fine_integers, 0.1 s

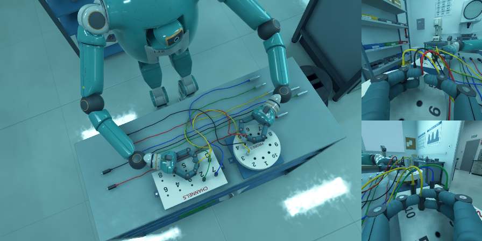R 645 -77 76, 43 90 -9, 90 -43 7, 5, tips 0 -12 130, 12 8 130, -12 11 131. L 626 127 101, 43 -90 -9, -90 -43 -8, 5, tips 0 13 130, 12 -8 130, -12 -11 131. Base. Camera 863 -158 1121, -37 8 -93, 37 93 -7
64540,-7687,7593,-15960,-10773,-15148,472,0,-1246,12973,1151,756,13007,-1152,1115,13117,62598,12677,10119,15887,-10866,15296,536,0,1265,12969,1152,-837,13024,-1151,-1125,13126,0,0,0

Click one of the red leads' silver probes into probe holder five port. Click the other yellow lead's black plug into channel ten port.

64498,-7673,7528,-15960,-10760,-15139,1737,0,-1846,12973,1151,1756,13107,-1151,1715,13117,62570,12641,10102,15888,-10860,15290,1692,0,1706,12917,1152,-1737,13024,-1151,-1725,13026,-15,6,-3
